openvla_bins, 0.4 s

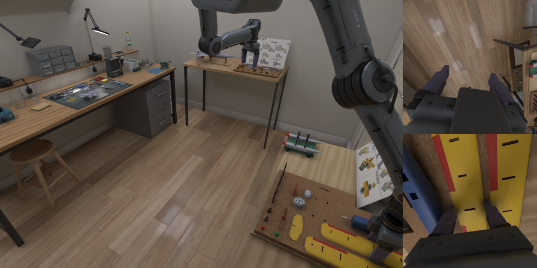R 537 355 701, -1 84 55, -50 47 -73, 65. L 295 -440 1395, -1 84 55, 50 48 -72, 94. Base. Camera 1534, 1 -84 -55

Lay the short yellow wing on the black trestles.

129 100 117 128 131 130 148 128 128 128 128 128 128 255 128 128 128
